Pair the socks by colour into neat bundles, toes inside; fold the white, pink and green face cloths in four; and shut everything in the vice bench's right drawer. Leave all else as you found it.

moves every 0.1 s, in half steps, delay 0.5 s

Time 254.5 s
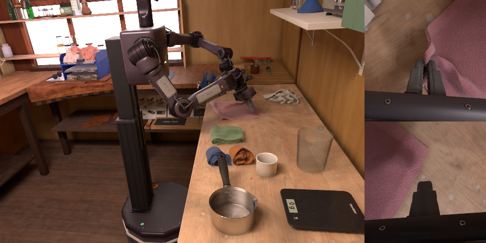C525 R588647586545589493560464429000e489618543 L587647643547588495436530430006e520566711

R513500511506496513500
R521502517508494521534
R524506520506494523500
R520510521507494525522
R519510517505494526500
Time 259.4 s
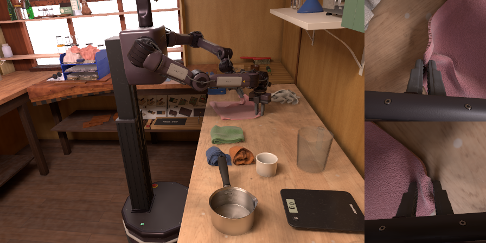C525 R599659596504600504575500434023e513593564 L586647643547588495436530430006e520566711

hold
R493506498
hold
R495506497500500500497
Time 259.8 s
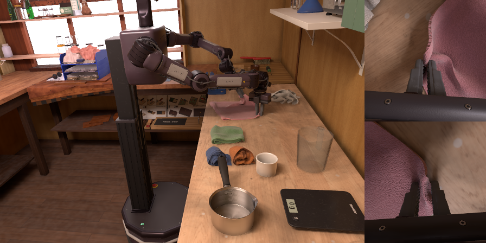C525 R599659596504600504575500434017e513594564 L586647643547588495436530430006e520566711

R495506497500500500504
hold
hold
R493506498500502500490
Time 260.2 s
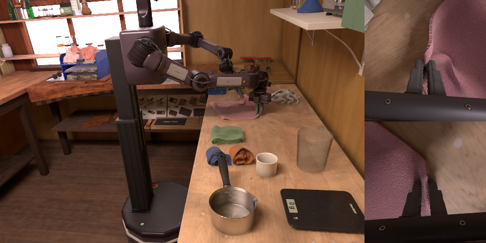C525 R599659596504600504575500434012e513593564 L586647643547588495436530430006e520566711

hold
hold
hold
hold
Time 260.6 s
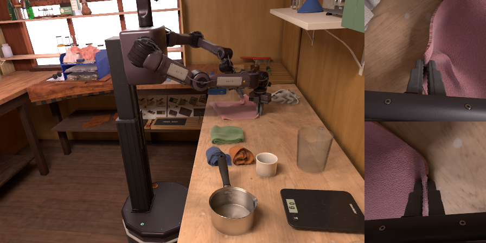C525 R600659596504600504575500434008e513593564 L586647643547588495436530430006e520566711

hold
R493508498
hold
hold
R493506498
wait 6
R493502498 L498494499
R493490498e504476501 L498482499e501486498
R495472497e506456500 L499464498e503466497
R495452497e504450501 L498450499e503458497
R493444498e504452501 L495446497e501458498
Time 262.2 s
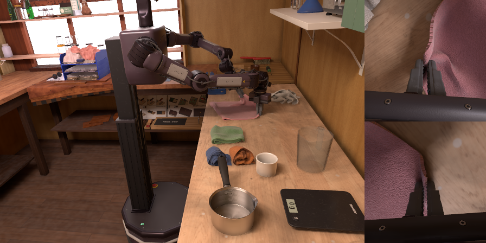C525 R600659596504600504574500433005e513593564 L586647643547588495436530430006e520566711

R493450498e504450501 L495452497e503460497
R493456498e506448500 L498458499e503460497
R495464497e507446502 L498464499e503462495
R497476497e509450502 L498476499e503470495
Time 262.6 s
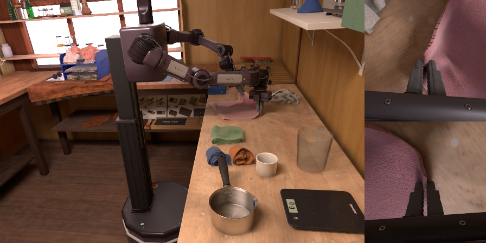C525 R600653596504600504574500433005e513588564 L587640643547588495435530430006e520560711

Re509470502
hold
hold
hold
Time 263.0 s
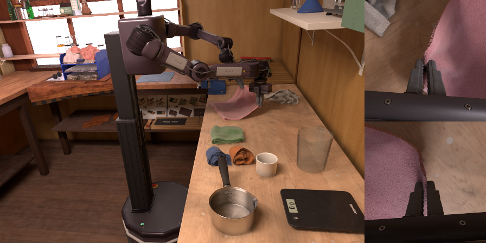C525 R599644596504600504574500433005e513579564 L586631643547588495436530430006e520550711

hold
hold
hold
R493492496499500496500
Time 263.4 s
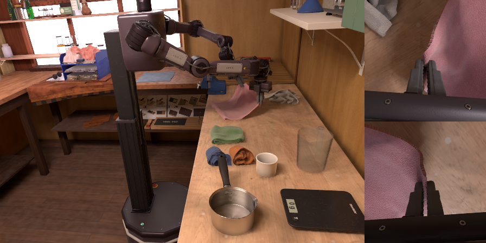C525 R599643596504600504574500433005e513576564 L586630643547588495435530430006e520549711

R490486493499502490500 L499498496
R487478489497504482500 L496494495
R481470485495504476500 L496490493
R479464483495506474500 L495488491499502498500
R479462483495506474500 L495486489499502496500
R481460483494506472500 L497482490
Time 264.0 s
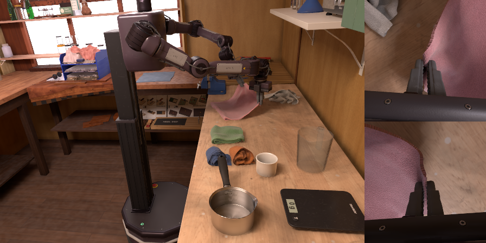C525 R599642596506600503574498433005e510580563 L587630643547588495436530430006e520549711

R480460481496506472500 L497480488501500496500
R480458479497504474500 L496476485500502494500
R477454477497504476500 L496472485498502494500
R475450478497504476500 L496468487498502494500
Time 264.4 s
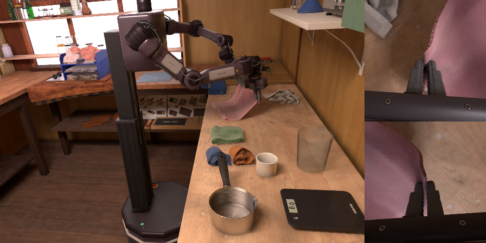C525 R596637593521598500571485431005e502591559 L586629642547588495435530430006e521548711

R477450477498504478500 L496468485500502494500
R478452475498504480500 L495464483500502492500
R478450475501504481500 L495460481501502487500
R478450475501504483500 L496454478502502485500
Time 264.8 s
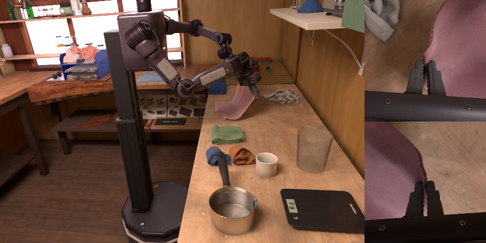C525 R591626589543590495562467429005e492599547 L586624639550586494436533431006e521547711

R478450473500504484500 L494448477501504483500e507486496
R478450473500504485500 L494446477501504481500e507482496
R478450475502504485500 L494444479501504481500
R480448479500504485500 L494442479501504483500
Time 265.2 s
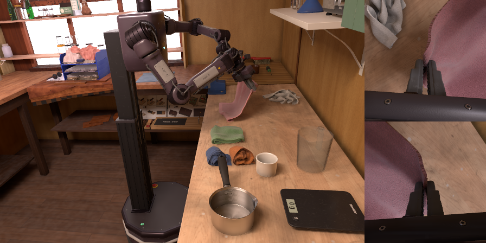C525 R587617584556583493554457428005e488601539 L585618637554584493436535432006e521546711

R481446478500504485500 L495442481502504485500
R482446480501502487500 L493446483501502487500
R483446484501502487500 L493444483501502487500
R484444486499502488500 L494442485501502487500
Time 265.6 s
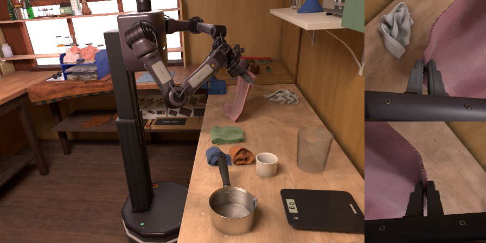C525 R582605578566575492546451426005e483601529 L585605632566575492440545434006e522543710

R486444485499502490500 L494444487501500489500e511468489
R489458491500502492500e505498503 L495460491500500492500e509464489
R492476494e507512510 L496476495e505474495
R497490497499500498500e507510509 L498490499
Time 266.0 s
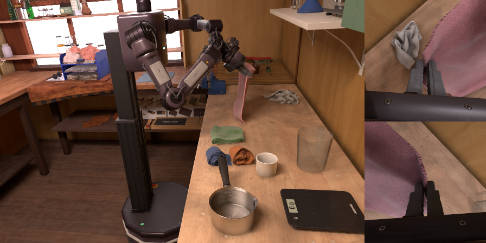C525 R579594574573568491540448425005e482601526 L584595628573568490444551435006e523540709

hold
hold
L496498499
hold
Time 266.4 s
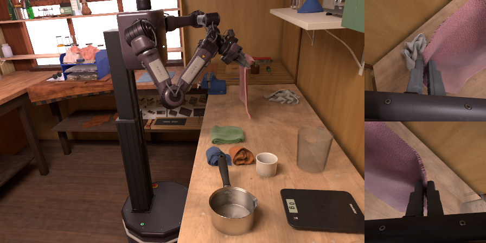C525 R576583572578562490535445424005e482601525 L583584625578562490447556436006e525533706

hold
hold
R498498499
hold
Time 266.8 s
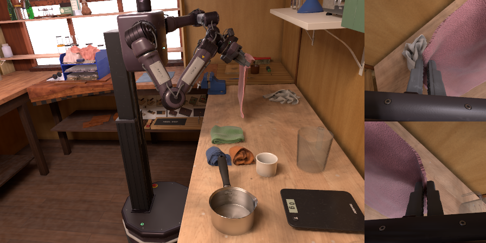C525 R576582572578562490535445424005e482600525 L584582625578562490447555436006e526533706

hold
hold
hold
hold
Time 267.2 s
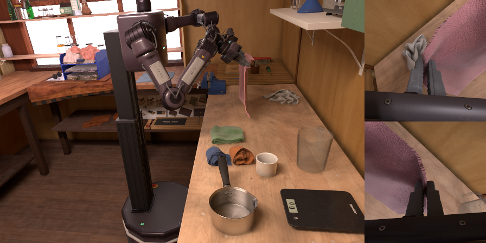C525 R576582572578562490535445424005e482600525 L583582625578562490447556436006e526533706

hold
hold
hold
hold
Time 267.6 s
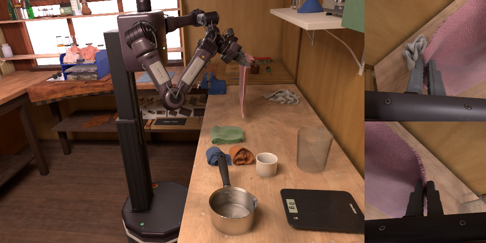C525 R576582572578562490535445424005e482600525 L583582625578562490447556436006e526533706

hold
hold
hold
hold
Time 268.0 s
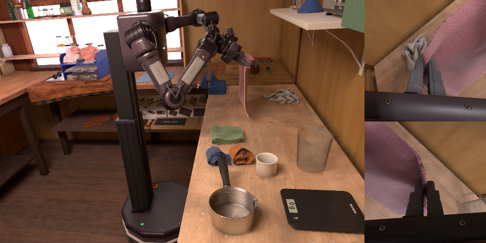C525 R576582572578562490535445424005e482600526 L583582625578562490447556436006e526533706

hold
hold
hold
hold
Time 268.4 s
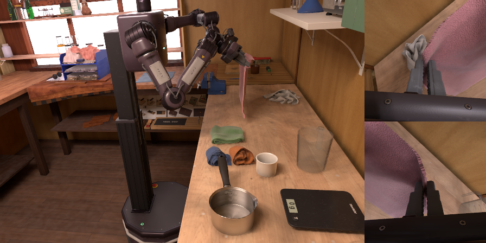C525 R576582572578562490535445424005e482600525 L583582625578562490447556436006e526533706

hold
hold
hold
hold
